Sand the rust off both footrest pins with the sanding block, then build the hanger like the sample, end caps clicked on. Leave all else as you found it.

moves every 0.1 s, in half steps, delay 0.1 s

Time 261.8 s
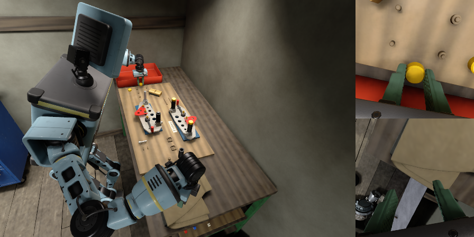C542 R522679332500600500545500589052e455646299 L439716590499600501407500464027e367647569

L522418443e507504502
L528430428e516502505
L532442420e529498508
L533454415
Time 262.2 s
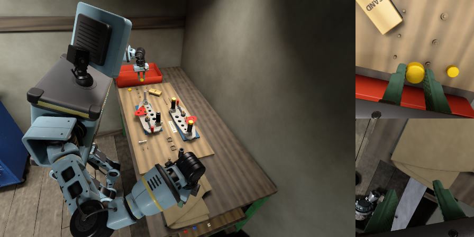C542 R522679332500600500545500589052e455646299 L444700579500600501407500464027e367647569

L535458410
L535466408
L537472406
L537476404
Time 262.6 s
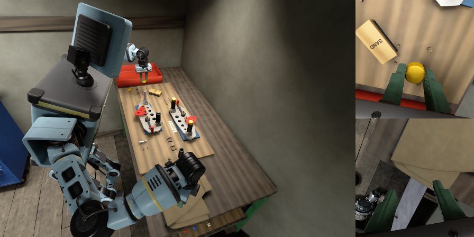C542 R522679332500600500545500589052e455646299 L453689557500600501407500463027e377646572

L537478404
L536480405
L537482404
L539484402e599486495
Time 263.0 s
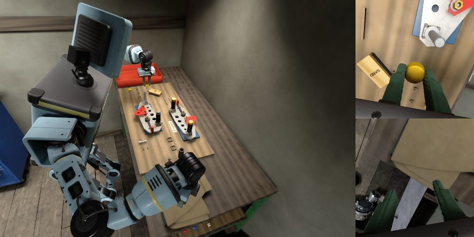C542 R522679332500600500545500589052e455646299 L460685538500600501407500464027e393644574

L537484404
L537482404
L539484402
L537484404
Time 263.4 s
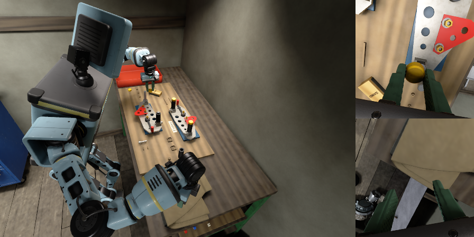C542 R522679332500600500545500589052e455646299 L470681514500600502407500463027e416641571

L537484404e599478452
L539484402
L539488402
L537492404
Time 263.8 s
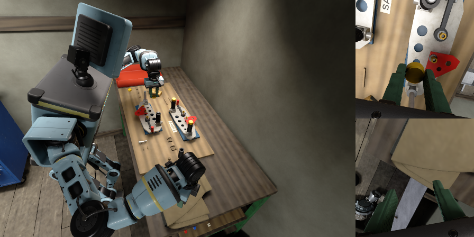C542 R522679332500600500545500589052e455646299 L478677492500600502407501463027e439637560

L535506408
L531520416e563498434
L520536444e538508458
L511542474e517516482
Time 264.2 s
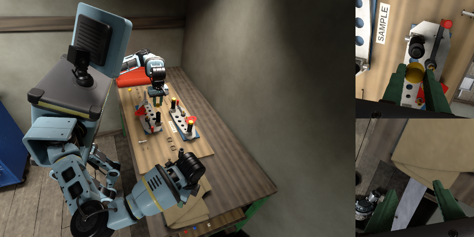C542 R522679332500600500545500589052e455646299 L486680473500600502407501463027e457635545

L504532492
L502514499
hold
L500500500
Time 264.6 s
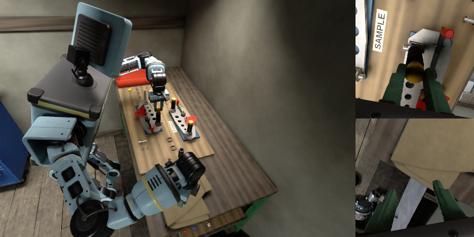C542 R522679332500600500545500589052e455646299 L487686471501600501407501463027e459638542

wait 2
L500508500
L500516500
L500526500
L500530500
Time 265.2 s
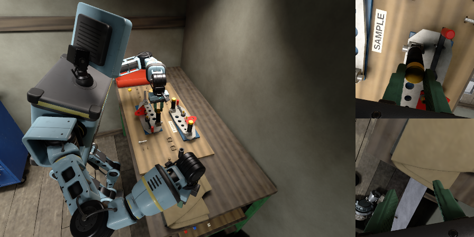C542 R522679332500600500545500589052e455646299 L487687471501600502407501464027e459639542

L500528500
L498528501
hold
hold
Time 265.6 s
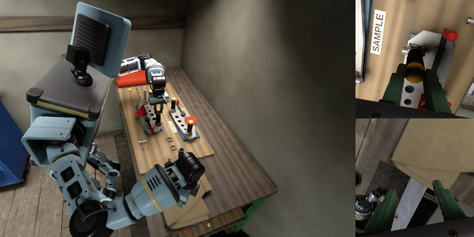C542 R521679332500600500545500589052e455646299 L487690471502600501407502464027e459641542

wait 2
L498522501
L498518501
L498510501
L498502501
